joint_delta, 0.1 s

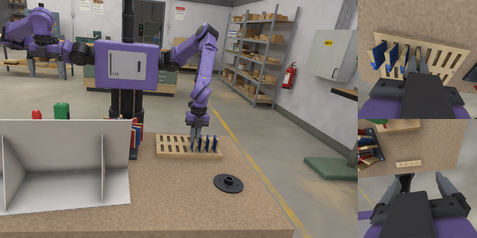R joints 147 80 58 125 -20 -132 94, 370 -318 289, 0 0 -100, 0 -100 0, 94. L joints 133 26 13 95 -25 -53 29, 527 300 79, -1 0 -100, -8 -100 0, 11. Torso joints 782. Base. Camera 1401 19 515, -91 21 -36, 18 98 10

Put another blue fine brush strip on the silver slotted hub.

R500501500501500499500500 L517502500504509485502489 B500500500
